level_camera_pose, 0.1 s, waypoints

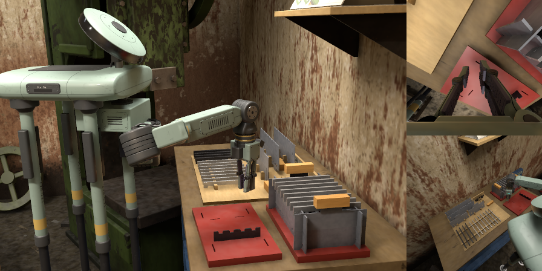R 122 526 1337, 0 100 -1, 68 -1 -74, 22. Base. Camera 630, -1 26 97, 100 3 0
R531632584500600499568499426022 B500500500

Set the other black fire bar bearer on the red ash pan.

R544632606500600500587500450022
